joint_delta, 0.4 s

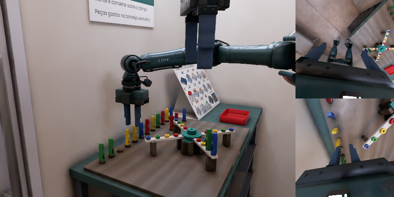R joints 91 48 -97 68 -87 85 137, 560 -361 112, -1 1 -100, -89 45 1, 28. L joints 141 13 -117 87 -40 85 -121, 416 34 362, 0 0 -100, 0 -100 0, 110. Torso joints 453. Base. Camera 492 433 387, 2 -97 -23, -100 -1 -1

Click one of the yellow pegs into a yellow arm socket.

R487463501413498488484500 B500500500
